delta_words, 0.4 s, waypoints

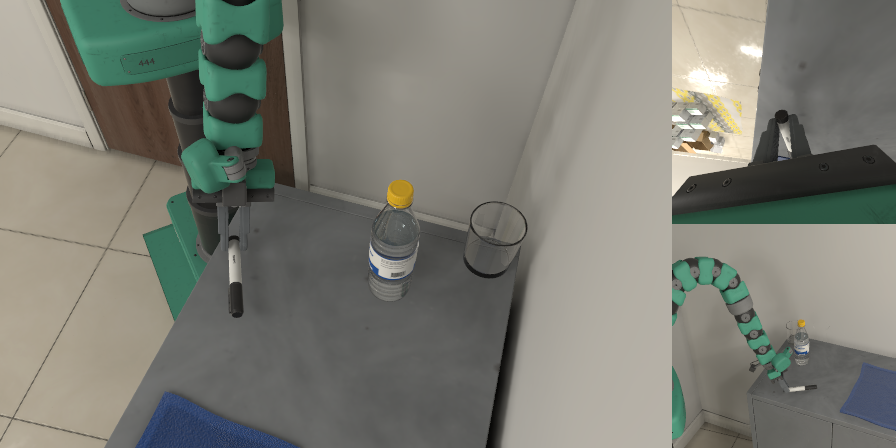R -151 700 511, -7 91 -42, 98 14 14, 16. Camera 1648, 0 79 61, 100 0 0

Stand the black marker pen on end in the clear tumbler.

R right 20 up 30 away 10 tipnear 5 ccw 29 tipleft 15 close 6
